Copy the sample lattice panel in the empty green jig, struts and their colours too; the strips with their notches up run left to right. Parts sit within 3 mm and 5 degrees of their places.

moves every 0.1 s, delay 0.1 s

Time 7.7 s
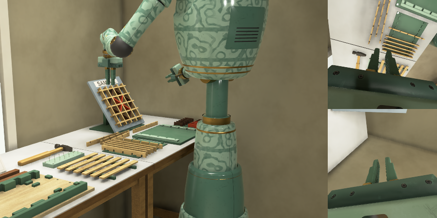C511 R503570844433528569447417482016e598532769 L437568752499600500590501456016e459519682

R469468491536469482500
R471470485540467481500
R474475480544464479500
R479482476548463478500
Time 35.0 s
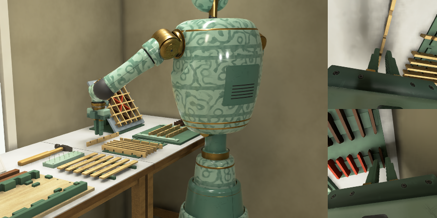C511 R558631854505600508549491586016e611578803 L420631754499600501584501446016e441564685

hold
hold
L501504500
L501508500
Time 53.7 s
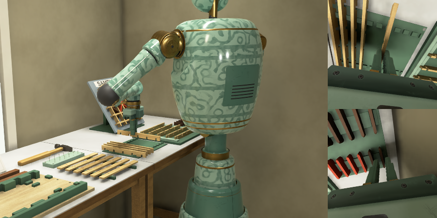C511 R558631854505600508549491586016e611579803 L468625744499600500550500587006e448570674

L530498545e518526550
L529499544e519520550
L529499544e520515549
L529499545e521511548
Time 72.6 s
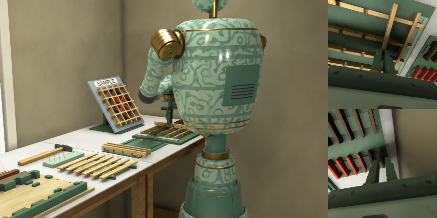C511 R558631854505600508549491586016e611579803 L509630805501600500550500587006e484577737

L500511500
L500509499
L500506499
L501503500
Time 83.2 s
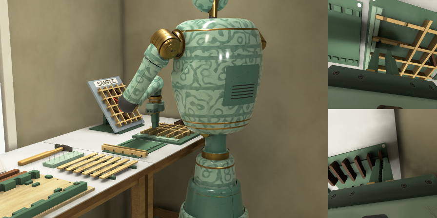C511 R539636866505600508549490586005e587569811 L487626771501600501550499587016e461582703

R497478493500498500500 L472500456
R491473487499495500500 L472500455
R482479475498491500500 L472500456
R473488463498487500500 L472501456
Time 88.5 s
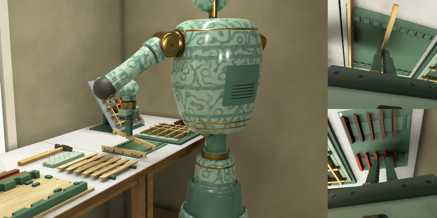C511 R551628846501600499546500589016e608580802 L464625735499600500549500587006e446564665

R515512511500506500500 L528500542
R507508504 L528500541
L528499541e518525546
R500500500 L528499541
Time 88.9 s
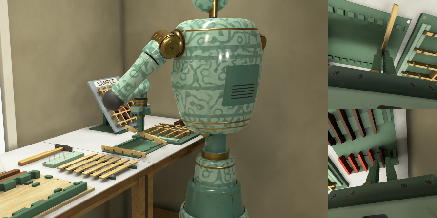C511 R555631849501600499550501586016e610580802 L476625753500600500549500587006e452577685

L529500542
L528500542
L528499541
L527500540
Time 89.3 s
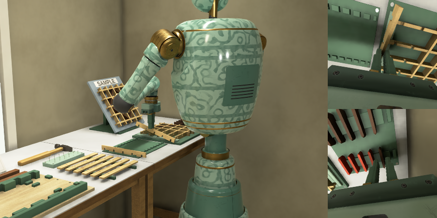C511 R555631849501600499550500586016e610580802 L488625771499600499550501587000e461581706

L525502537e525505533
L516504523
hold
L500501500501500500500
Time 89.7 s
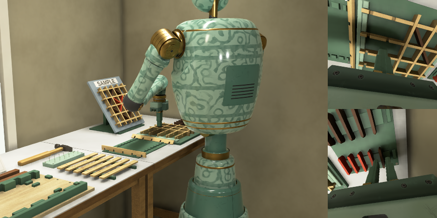C511 R555631849501600499550501586016e610580802 L495626782500600499549501587000e468582716

hold
hold
L493499499500500500521
L483498497
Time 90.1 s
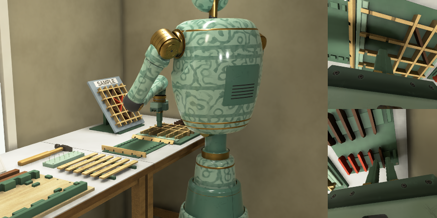C511 R555631849501600499550501586016e610580802 L494626782500600500549500587015e467582715

L471499494
L463500493
L457501492
L455503492
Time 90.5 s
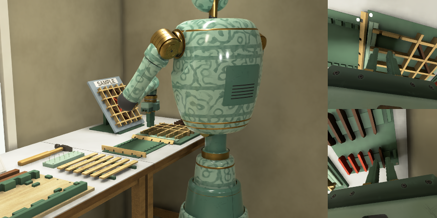C511 R555631849501600499550501586016e610580802 L479626779500600500549500587021e460580710

L456506492
L461509493
L473512495
L486513497
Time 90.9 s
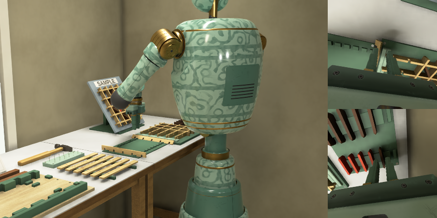C511 R555631849501600499550500586016e610580802 L463630776500600500550500587021e455577704

L494508499
hold
hold
hold
L500507499501500500500
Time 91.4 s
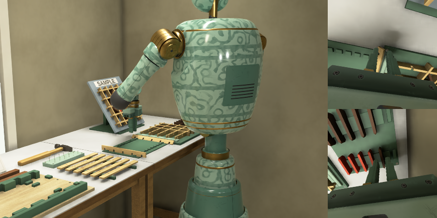C511 R555631849501600499550500586016e610580802 L461632776500600500549500587021e455578704

L500513499
L501512499
L501508500
L501505500
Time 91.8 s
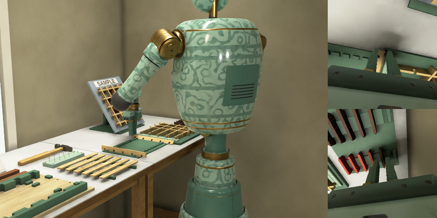C511 R555631849501600499550500586016e610580802 L461637776500600501549500587021e457579703

L500502500
L500501499
L499500498
L499499497
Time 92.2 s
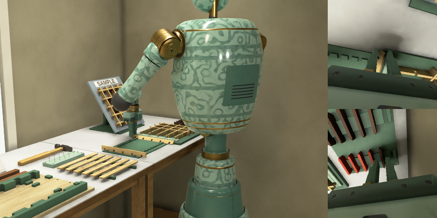C511 R555631849501600499550500586016e610580802 L461637776500600501549499587021e457579703

L498498496
L498498496
L498498497
L499498497
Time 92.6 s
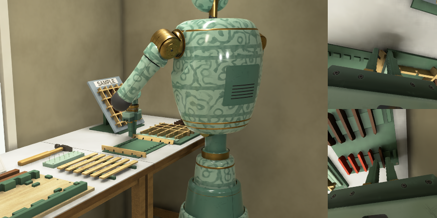C511 R555631849501600499550500586016e610580802 L461637775500600501549499587021e456579701

L499499496
L498499496e502502497
L498499497
hold
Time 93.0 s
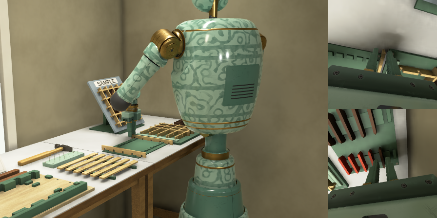C511 R555631849501600499550500586016e610580802 L460636773500600501549499587021e456579700

hold
hold
hold
L501494500
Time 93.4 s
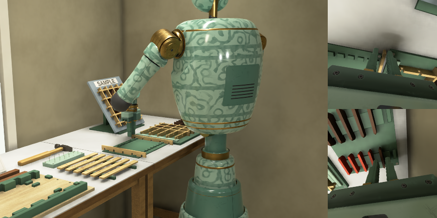C511 R555631849501600499550500586016e610580802 L460636773500600501549499587021e456579700

L501487500
L501478499
L505473497500500500495
L520482490
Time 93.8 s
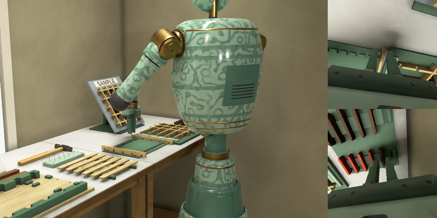C511 R555631849501600499550500586016e610580802 L460631773500600501549499587021e454578700

L536495482499500500500
L542504479
L539508480
L527511486
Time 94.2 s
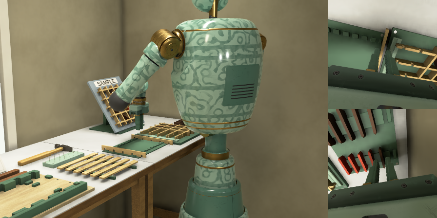C511 R555631849501600499550501586016e610580802 L474628766499600501549500587016e456580695

L515512492
L507508497
hold
hold
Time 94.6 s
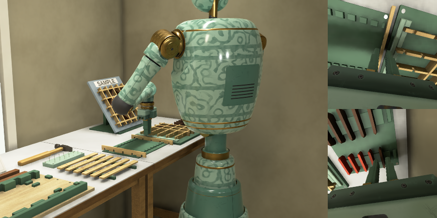C511 R555631849501600499550500586016e610580802 L480632763499600500549500587016e458581694

hold
L500503499
L500506499
L500509500
L500511500
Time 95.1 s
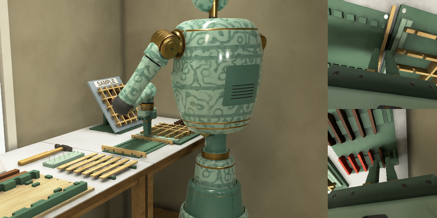C511 R555631849501600499550500586016e610580802 L480633763499600500549500587016e459582693

L500510500
L501506499500500500484
L500503499
L500501500
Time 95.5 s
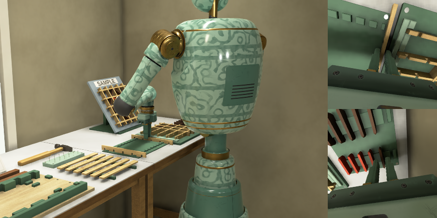C511 R555631849501600499550500586016e610580802 L480637763499600500549500587006e460582693

hold
L500499500
L500494500
L501486500
L502476503
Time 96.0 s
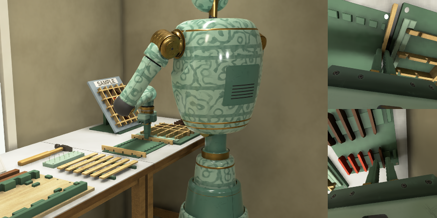C511 R555631849501600499550500586016e610580802 L480636763499600500549500587006e460582693

L506471508
L516476521e506501529
L526485534
L530494539
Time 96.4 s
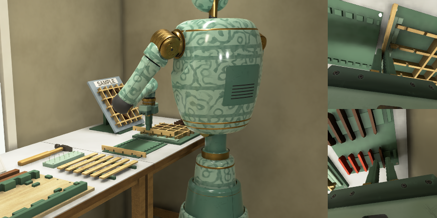C511 R555631849501600499550500586016e610580802 L485625769500600500549500587006e461582705

L528500536
L520505525
L512509514
L506507506
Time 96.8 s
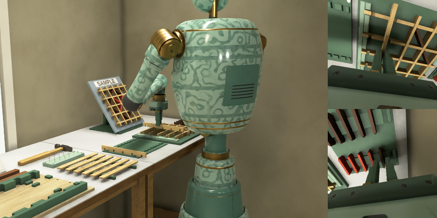C511 R555631849501600499550500586016e610580802 L496626783499600500549501587006e469583717

hold
hold
hold
L499502499
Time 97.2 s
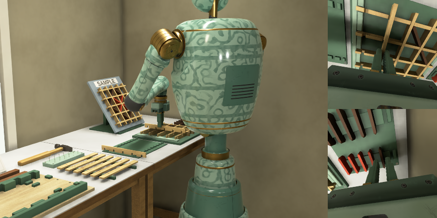C511 R555631849501600499550500586016e610580802 L496627784500600500549500587006e469583717

L499504499500501499500
L500507499
L500509500
L500511500
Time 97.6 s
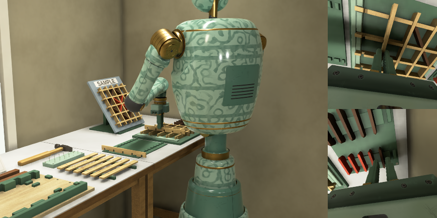C511 R555631849501600499550500586016e610580802 L496630783500600500550500587006e470583716

L501511500
L501509499
L500506499
L500503500
